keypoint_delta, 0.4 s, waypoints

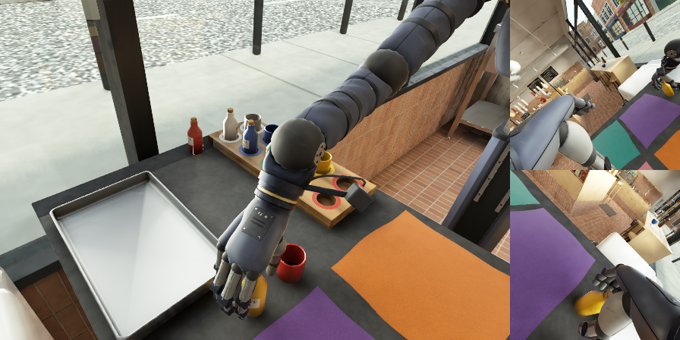R 20 425 270, 0 100 0, -58 0 -81, 67, tips 15 6 125, 21 88 126, 4 88 125, -13 89 122, -27 87 110. L 426 157 180, -37 91 -20, 79 42 44, 96, tips 15 12 123, 21 -106 124, 4 -106 125, -13 -107 122, -28 -104 102. Base. Camera 479, 3 60 80, 100 -4 0

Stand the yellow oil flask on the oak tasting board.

R500500499486500481515501522t500512500i500486500m500489500r500489500l500491499 L500500500
